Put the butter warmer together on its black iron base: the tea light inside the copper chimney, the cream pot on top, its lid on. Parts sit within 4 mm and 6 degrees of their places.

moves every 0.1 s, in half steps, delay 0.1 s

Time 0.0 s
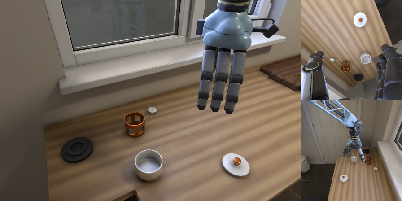C536 R543561358500600500480500402152t500408676i530590678m500590678r470590678e627425313

hold
B505500500
B518500500
B534500500
B546500500
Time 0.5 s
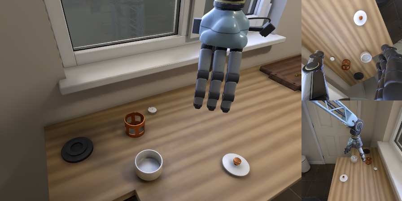C536 R540560359499600500480500402152t500408676i530590678m500590678r470590678e624425314

B550500500
B545500500
B533500500
B517500500
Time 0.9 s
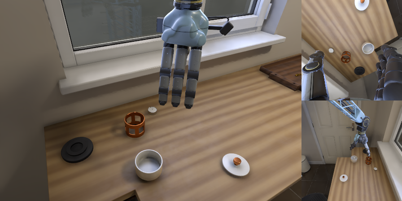C536 R518561363500600500480500402152t500408676i530590678m500590678r470590678e602425318

hold
hold
hold
hold
